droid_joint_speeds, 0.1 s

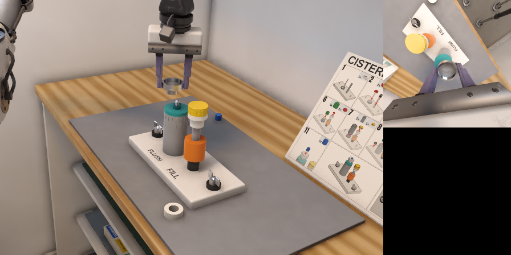R joints -65 111 75 116 64 94 -116, 644 14 210, 0 1 -100, -88 48 0, 47. Torso joints 597. Base. Camera 161 -782 595, 50 73 -47, 84 -53 7

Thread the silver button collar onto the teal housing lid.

[0.05, -0.04, 0.03, -0.06, 0.07, -0.01, -0.48, 0.63, 0.008, 0.000, 0.000, 0.00]
